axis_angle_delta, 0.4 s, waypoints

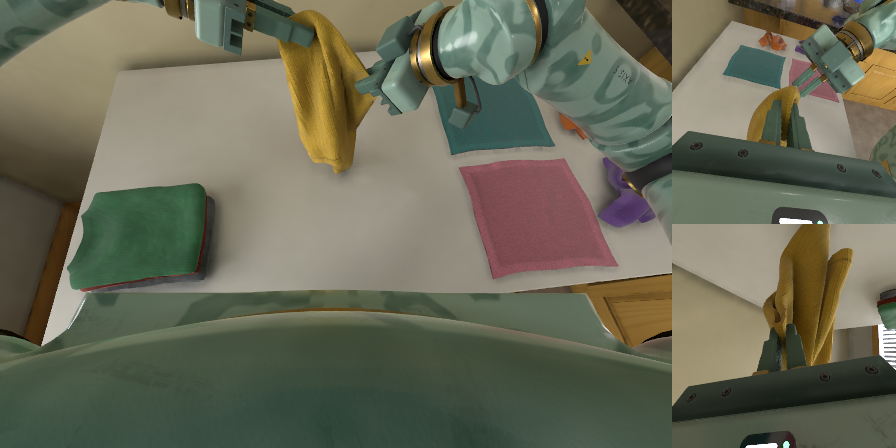R 491 -47 1008, 52 50 -70, -84 47 -29, 8. L 503 44 1073, 10 -90 -42, -99 -11 1, 8. Base. Head 0 69. Camera 145 0 1290, 36 0 -93, 0 -100 0

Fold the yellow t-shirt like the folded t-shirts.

right position: -0.4 -0.5 1.4; rotation: -0.75 0.41 0.51 8.1; gripper: 0.7
left position: -0.6 0.2 0.2; rotation: 0.99 0.13 0.03 2.8; gripper: 0.6
base: 0.0 0.0 0.0
